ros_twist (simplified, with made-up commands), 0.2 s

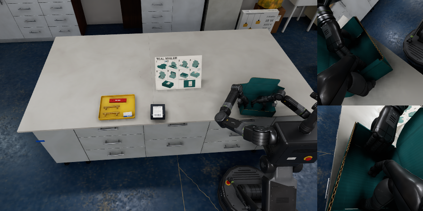R 501 -18 17, 1 1 -100, 48 88 1, 66, tips 13 4 124, 23 84 125, 6 86 125, -10 41 65, -22 39 59. L 500 128 22, 3 10 -99, 15 98 10, 3, tips 15 -38 123, 18 -55 123, 5 -56 123, -12 -57 120, -27 -60 108. Base. Camera -690 865 1466, 65 -2 -76, -3 -100 0

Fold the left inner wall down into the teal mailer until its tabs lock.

right_twist: {linear: {x: 0.000, y: 0.000, z: 0.000}, angular: {x: 0.00, y: 0.00, z: 0.00}}
right_gripper: {position: 0.064}
right_thumb: {thumb_x: 0.000, thumb_y: 0.000, thumb_z: 0.000}
right_index: {index_x: 0.000, index_y: 0.000, index_z: 0.000}
right_middle: {middle_x: 0.000, middle_y: 0.000, middle_z: 0.000}
right_ring: {ring_x: 0.000, ring_y: 0.000, ring_z: 0.000}
right_little: {little_x: 0.000, little_y: 0.000, little_z: 0.000}
left_twist: {linear: {x: 0.000, y: 0.000, z: 0.000}, angular: {x: 0.00, y: 0.00, z: 0.00}}
left_gripper: {position: 0.000}
left_thumb: {thumb_x: 0.000, thumb_y: 0.000, thumb_z: 0.000}
left_index: {index_x: 0.000, index_y: 0.000, index_z: 0.000}
left_middle: {middle_x: 0.000, middle_y: 0.000, middle_z: 0.000}
left_ring: {ring_x: 0.000, ring_y: 0.000, ring_z: 0.000}
left_little: {little_x: 0.000, little_y: 0.000, little_z: 0.000}
cmd_vel: {linear: {x: 0.000, y: 0.000}, angular: {z: 0.00}}
